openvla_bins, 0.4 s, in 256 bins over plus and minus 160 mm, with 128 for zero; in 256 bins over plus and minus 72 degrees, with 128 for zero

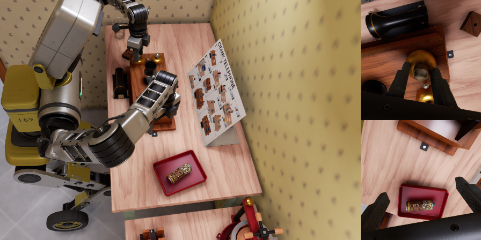R -65 4 1106, -10 55 83, 69 -56 46, 110. L -175 -268 1313, -10 55 83, 28 -78 56, 34. Base. Camera 1844, 10 -55 -83

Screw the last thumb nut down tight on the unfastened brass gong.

128 128 128 128 128 128 254 128 128 128 137 81 58 80 128 128 128
